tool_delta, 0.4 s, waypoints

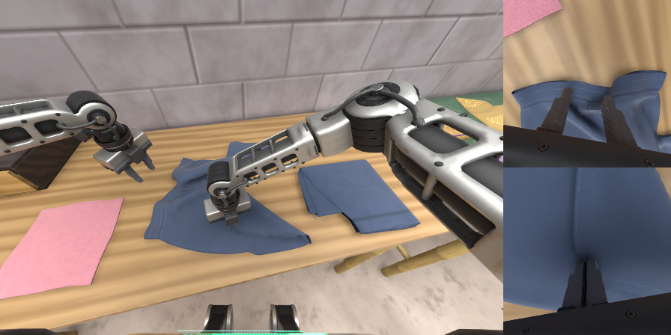R -62 488 218, 0 100 0, 94 0 34, 2. L -318 379 322, -2 100 8, 39 -7 92, 39. Base. Head 0 48. Camera 1306, 0 74 67, 100 0 0

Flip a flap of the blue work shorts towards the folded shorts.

R500504500500500500499
